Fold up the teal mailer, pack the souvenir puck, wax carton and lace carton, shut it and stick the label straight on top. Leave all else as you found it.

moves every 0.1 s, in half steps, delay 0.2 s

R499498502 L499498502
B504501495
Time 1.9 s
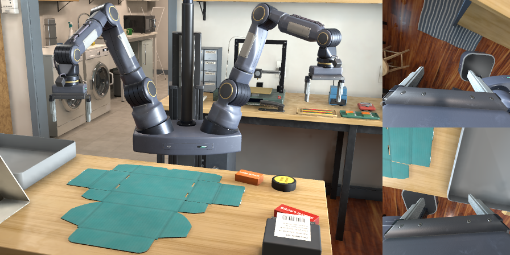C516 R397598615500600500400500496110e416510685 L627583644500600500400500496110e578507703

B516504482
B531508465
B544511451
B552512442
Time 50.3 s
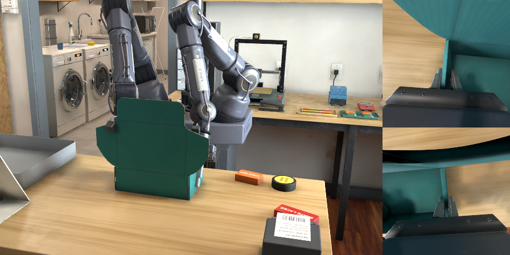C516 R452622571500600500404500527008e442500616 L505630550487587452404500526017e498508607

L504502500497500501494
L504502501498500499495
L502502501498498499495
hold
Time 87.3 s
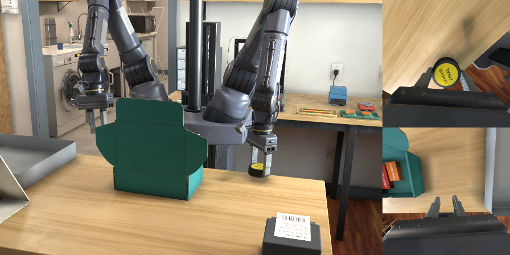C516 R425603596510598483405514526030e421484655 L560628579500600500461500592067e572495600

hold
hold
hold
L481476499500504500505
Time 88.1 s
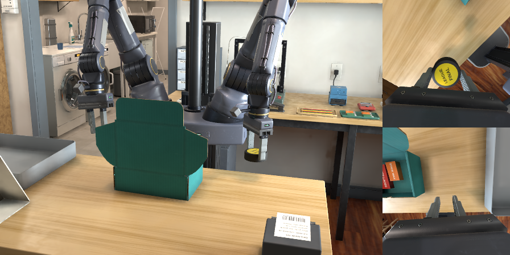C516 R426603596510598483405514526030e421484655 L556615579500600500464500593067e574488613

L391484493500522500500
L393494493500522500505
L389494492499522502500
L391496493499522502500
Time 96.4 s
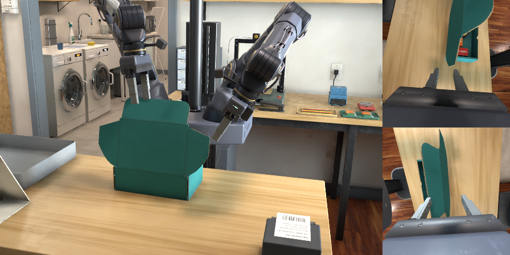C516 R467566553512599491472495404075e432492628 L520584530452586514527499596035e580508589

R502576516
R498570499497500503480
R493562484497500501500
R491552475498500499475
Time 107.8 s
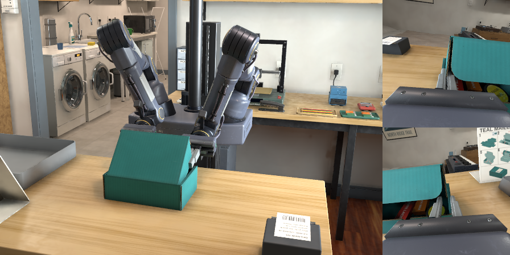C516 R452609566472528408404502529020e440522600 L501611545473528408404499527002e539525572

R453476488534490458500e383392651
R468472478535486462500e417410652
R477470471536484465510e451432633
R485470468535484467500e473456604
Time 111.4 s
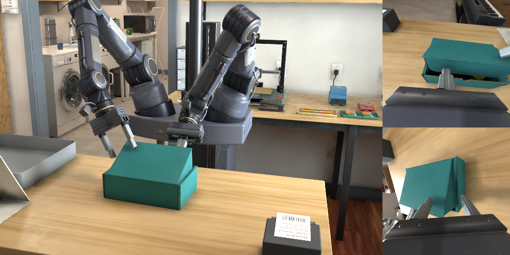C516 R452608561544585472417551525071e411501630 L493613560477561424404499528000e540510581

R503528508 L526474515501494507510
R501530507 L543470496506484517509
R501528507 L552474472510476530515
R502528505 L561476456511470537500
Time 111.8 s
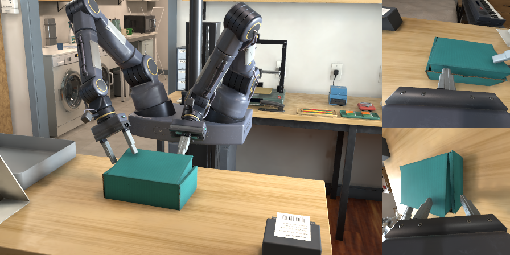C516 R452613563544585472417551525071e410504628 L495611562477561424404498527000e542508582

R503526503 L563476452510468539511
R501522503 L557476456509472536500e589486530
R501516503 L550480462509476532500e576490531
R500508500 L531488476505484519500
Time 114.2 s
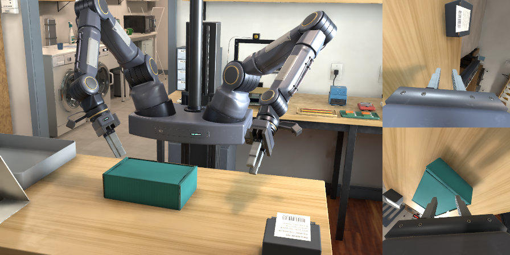C516 R450609557549585481468538587045e419502623 L546604517466561428473421445028e606517602

R494488489524536488500 L566522417480482507500
R496488490522534487496 L557522422482484508500
R496488490523536486500 L540526432487488506500
R494488489523536486496 L515528446493494501500
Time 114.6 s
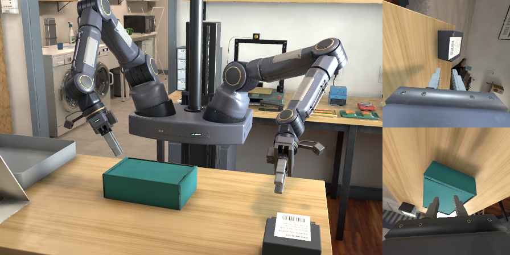C516 R449606555551584482495524597036e421502621 L561609499473548416485412454028e616538600

R494488489522534487500 L496520466
R495488491519528490500 L493508486
R497492497513518494500 L496500499
R498496499505508498500
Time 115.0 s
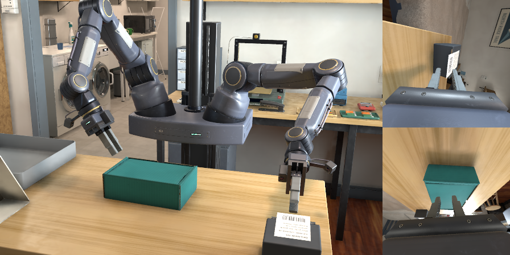C516 R448604552555582482522506597028e422503620 L566615487477543412490410459028e616551596

L499498502
hold
hold
hold
R499500504 L497496503
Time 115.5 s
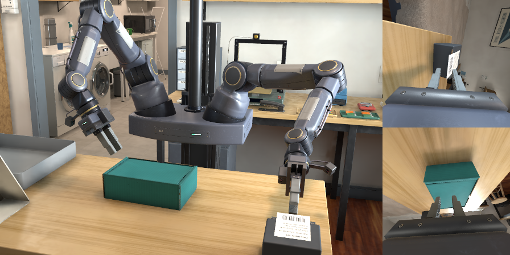C516 R448603551556581483530500595028e423503619 L566615486477543412489409459028e616552596

hold
hold
R499498504
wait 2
L494498487
L492498473
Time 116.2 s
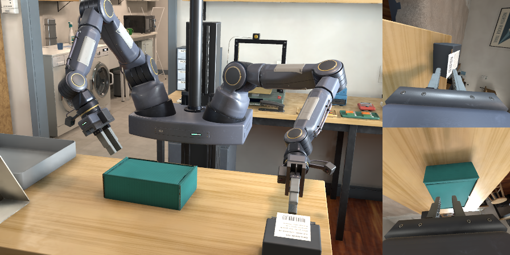C516 R448603551556581483530500595028e423503619 L566615486477543412489409459028e615552596

R497500501 L489496468
L491496468500498500496
L492494477
L494492489
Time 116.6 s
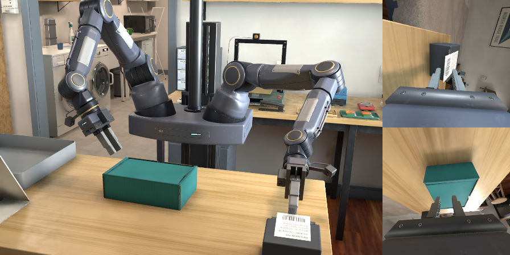C516 R448603551556581483530500595028e423503619 L564615480477542412489409459028e613552592

L499492497
L500496500
hold
L499498502498500499476
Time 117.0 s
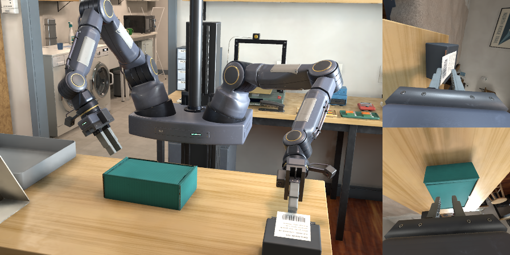C516 R448603551556581483530500595028e423503619 L563614478478543412490410459024e610551589

hold
hold
hold
L499498504
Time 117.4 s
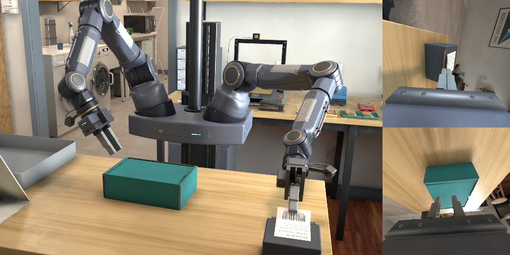C516 R448603551556581483530500595028e423503619 L563614477478542412490409460000e610552589

L499482502
L498462499
L498444499
L498440499
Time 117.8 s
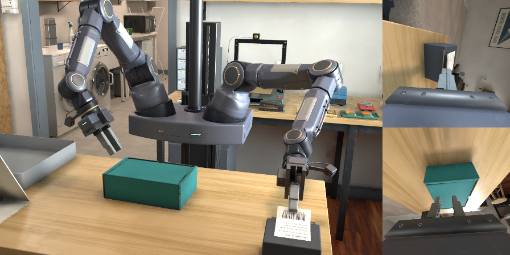C516 R448603551556581483530500595028e423503619 L563613477478542412490409459000e610551589

L498436499
L497436501
L499440502
L499448502
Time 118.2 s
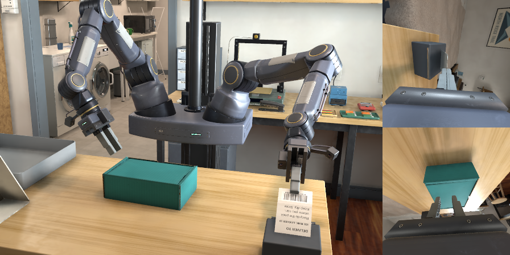C516 R448603551556581483530500595028e423503619 L563600477478542412489409459000e607539590

L499470502
L499488502
hold
hold
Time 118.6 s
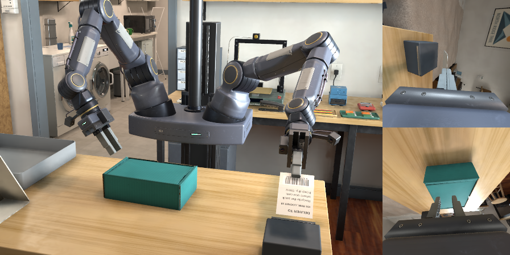C516 R448603551556581483530500595028e423503619 L563591477478542412489409459000e605529592

L477498521502502501500
L452498539504502500500
L430498556505502498500e480466503
L420498565505500498500e474462500
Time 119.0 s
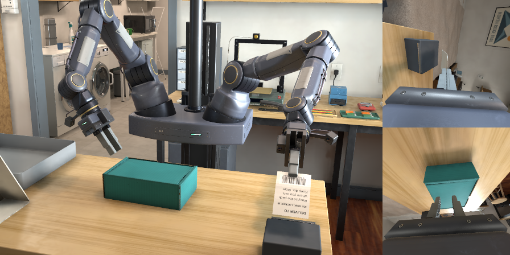C516 R448603551556581483530500595028e423503619 L560591479477543413490410458000e604528592

L415498567507500499500e468460498
L415496567507502499500
L414498569507502499500
L412498568505502498500
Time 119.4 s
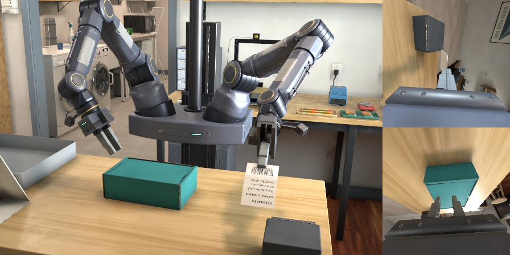C516 R448603551556581483530500595028e423503619 L544591492477547415488412454000e599520592

L415498567505502498500
L417500568505502498500
L416500570
L415500567500502500500
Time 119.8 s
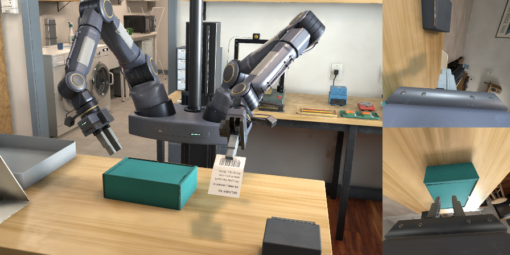C516 R448603551556581483530500595028e423503619 L528591504477550417486414452000e591514591

L415500567e463510470
L414500569497502501500
L418502568495502502500
L416502570492502503500
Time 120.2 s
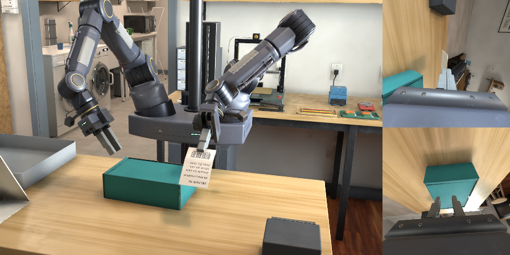C516 R448603551556581483530500595028e423503619 L508591520476551418485414451000e583513586

L418502568492502503500
L416504570492502503500
L422508565493502501500
L430512560493500501500e415540466
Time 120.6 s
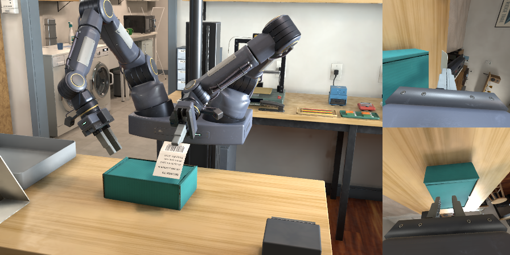C516 R448603551556581483530500595028e423503619 L490592535473546415487411456000e570517578

L440520551495500502500
L455528542
L478526532
L496520526
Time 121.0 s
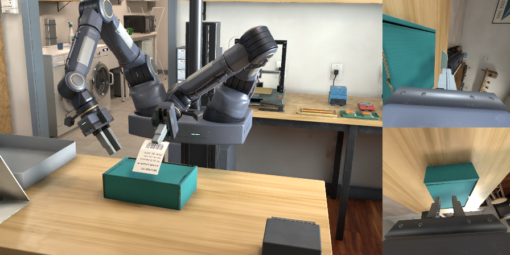C516 R448603551556581483530500595028e423503619 L476596546473542414488409459000e552525571

L505520526501500498500
L507524525503500499500
L508530523507500499500
R506500500 L509532521510500497500
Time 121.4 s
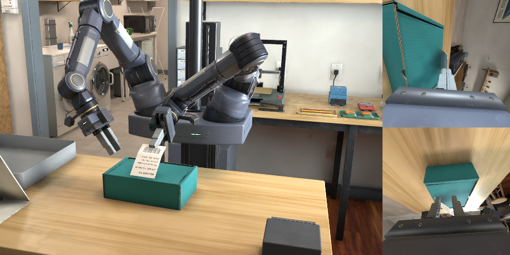C516 R448603551556581483530500595028e423503619 L475601552473543414487410459000e545530569

R529504492 L506536517510500496500
R556508484 L505536515512500496500
R584514474 L503532508512500496500
R596518472 L503524503510500497500
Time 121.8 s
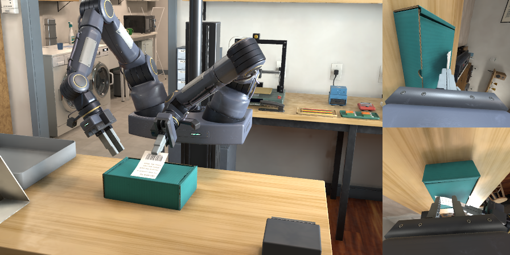C516 R450604551556581483530500595028e424503618 L476607555474548416485412454000e543533568

R590526474 L501514503
R571532479
R544536488
R521538496 L501496503500500500510
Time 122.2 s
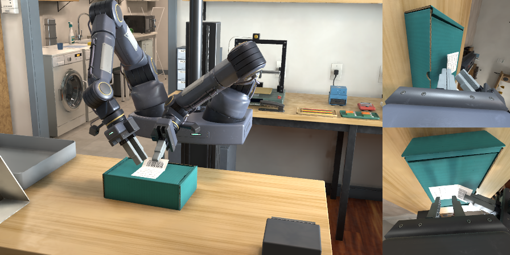C516 R470609544556581483530500595028e432507612 L476613556475554420484416448000e543536567

R506524500
hold
R499508502 L499498502
hold
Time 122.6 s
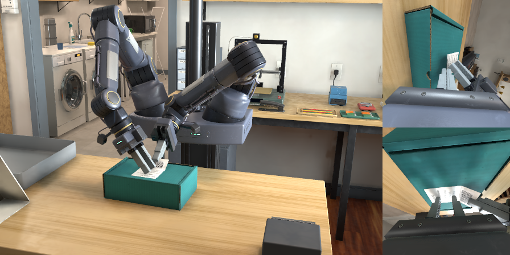C516 R474614543556581482530500595028e435511608 L476613556475554420484416448001e544535567

hold
hold
hold
L504492512
L509484521
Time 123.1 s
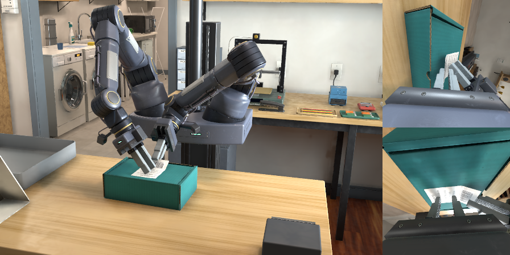C516 R474614543556581482530500595027e435511608 L476613556475554420484416448010e543536567

L509480525e504492501
L508480523503500499490
L502482505517500494500
L495488485530500490500
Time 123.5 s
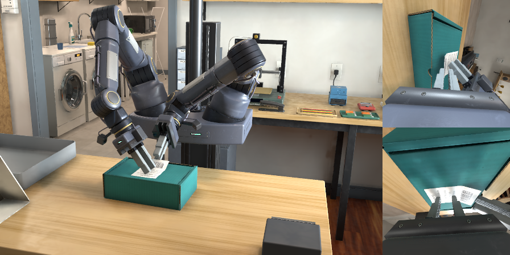C516 R474614543556581482530500595028e435511608 L477610560475554420484416448010e544534568

L491502475524500495500
L492520477
L495532485
L499534493
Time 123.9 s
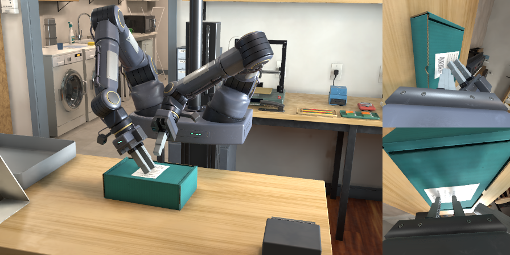C516 R474614543556581482530500595027e435511608 L477608558477566429480425437000e550529570

L499526497
L500514500
hold
L502504501501500498500
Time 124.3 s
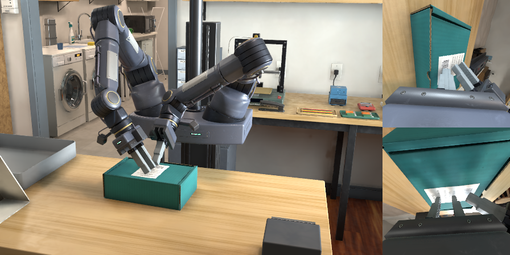C516 R474614543556581482530500595028e435511608 L476615556477567429480426436000e548533568

hold
hold
R496478505 L503478508e509490504
R485450509502500501507 L507452514500500500518
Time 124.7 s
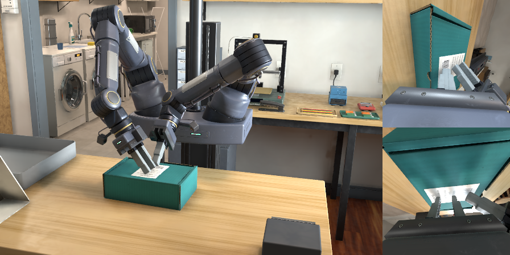C516 R474614543556581482530500595028e435511608 L476615556477567429480425437000e548534568

R455438525500500500500 L511424520
R423450542500500500513 L515412521500500500538
R403460549 L516408519
R398466549500500500506 L517410516500500500540e544436540
